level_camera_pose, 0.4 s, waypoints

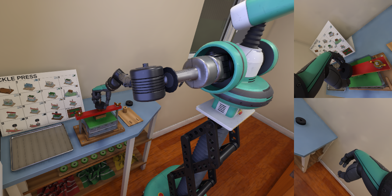R 339 565 1194, 0 100 -1, -77 0 64, 18, tips 15 30 125, 24 63 125, 6 63 126, -10 40 66, -21 39 60. L -175 527 743, -14 97 -19, 81 0 -58, 57, tips 14 -11 124, 25 -82 125, 7 -83 125, -10 -42 57, -22 -41 51. Base. Camera 718, 8 52 85, 99 -15 0
R585641548500600499423500564018t500500500i500500500m500500500r500500500l500500500 L456632436486597481581500442057t500500500i500500500m500500500r500500500l500500500 B500500500

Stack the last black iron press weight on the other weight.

Rt500499500m500501500 L456630436486597481581500442063t501503500i499497500m500497500r500502507l500501506
